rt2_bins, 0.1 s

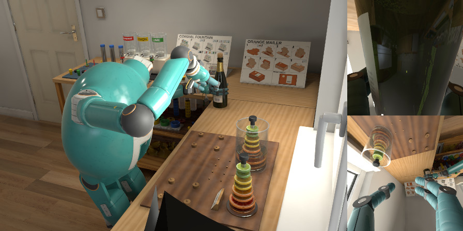R 405 49 383, 20 68 -71, -96 28 0, 42, tips 0 -30 146, 12 29 147, -12 29 146. L 322 700 114, 97 23 2, -23 97 2, 82, tips 0 53 145, 12 -46 146, -12 -46 146. Base. Camera 743 -1146 880, -34 83 -44, 93 35 -6

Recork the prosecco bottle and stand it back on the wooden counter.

0 128 128 128 128 128 128 171 128 128 128 128 128 128 128 128 128 116 125 129 128 128 128 17 128 126 128 128 130 128 128 130 128 128 128 128
